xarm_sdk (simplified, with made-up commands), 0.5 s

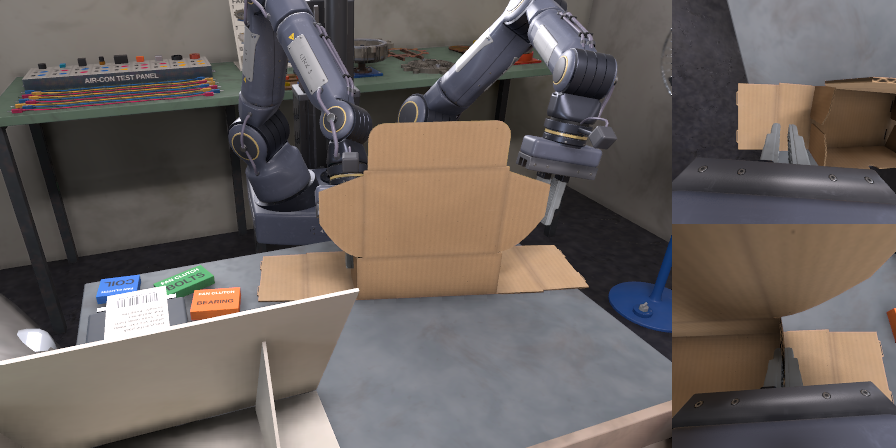R 528 -102 44, 53 -8 -84, -12 -99 1, 2. L 556 203 101, 13 -22 -97, -18 -97 19, 10. Base. Camera 1225 -288 495, -86 20 -47, 22 97 -1
right.set_servo_cartesian([528.4, -101.9, 43.5, 179.1, -32.5, -6.4])
right.set_gripper_position(14)
left.set_servo_cartesian([555.6, 203.2, 101.0, 168.8, -9.6, -8.7])
left.set_gripper_position(78)
base.move(0.0, 0.0, 0.0)

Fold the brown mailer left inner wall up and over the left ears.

right.set_servo_cartesian([526.2, -103.2, 28.3, 176.5, -30.3, -4.9])
right.set_gripper_position(0)
left.set_servo_cartesian([568.6, 288.6, 45.9, 151.0, 0.0, -9.4])
left.set_gripper_position(0)
base.move(0.1, 0.0, 0.0)
